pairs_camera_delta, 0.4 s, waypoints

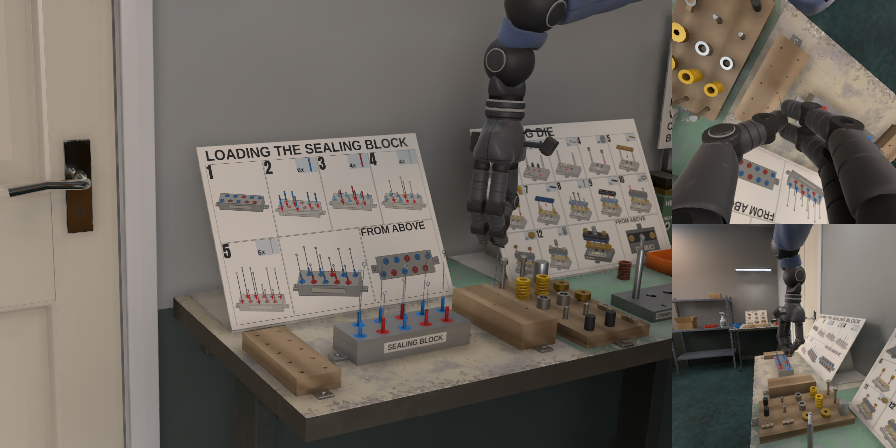R 247 12 1502, -6 98 17, -52 12 -85, 0, tips 0 -7 176, 15 6 178, -15 5 177. Base. Camera 559, 3 -96 -26

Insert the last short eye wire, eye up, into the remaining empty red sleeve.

position x=-60 y=-13 z=-54 rotation rx=-0.5 ry=+10.4 rz=+2.4 thumb thumb_x=+0 thumb_y=+6 thumb_z=-2 index index_x=+0 index_y=-5 index_z=-2 middle middle_x=+0 middle_y=-4 middle_z=-1 | base forward=+0 left=+0 turn_left=+0.0
